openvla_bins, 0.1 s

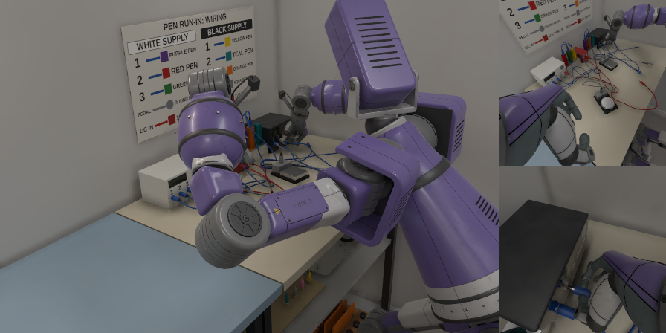R 129 -77 1757, -53 81 27, 57 10 82, 2, tips 17 34 106, 22 57 108, 7 46 62, -11 44 56. L -5 -4 1026, 47 84 27, 33 12 -94, 15, tips 17 -26 107, 17 -68 108, 6 -44 74, -10 -40 66. Base. Camera 1456, -5 -92 -40

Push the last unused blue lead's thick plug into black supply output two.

127 127 129 128 128 128 0 129 130 127 129 127 127 128 128 128 128 128 128 128 128 128 128 128 128 40 128 128 128 128 128 128 128 128 128 128 128 128 128 128 128
